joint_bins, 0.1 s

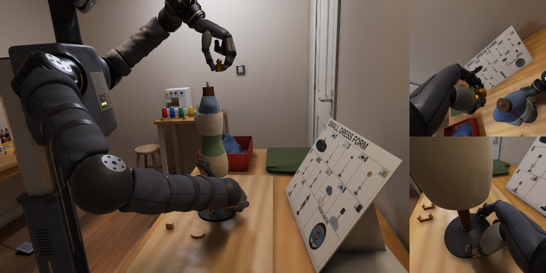R joints 45 48 -78 89 121 -33 -27, 455 -97 840, -37 53 -77, 76 64 8, 70, tips 15 5 125, 24 89 126, 6 90 125, -10 40 66, -22 39 59. L joints 126 14 -93 100 89 -79 76, 478 -58 1264, 1 1 -100, -98 21 0, 17, tips 15 -31 124, 24 -62 125, 6 -62 125, -10 -43 56, -22 -41 51. Torso joints 761. Base. Camera 394 -878 1270, 3 97 -25, 100 -5 -8

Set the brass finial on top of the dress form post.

128 128 128 128 128 128 128 185 128 128 128 128 128 128 128 128 128 128 128 128 128 128 128 131 123 128 132 130 123 142 5 128 128 128 128 128 128 128 128 128 128 128 128 128 128 128 128 128 128 128
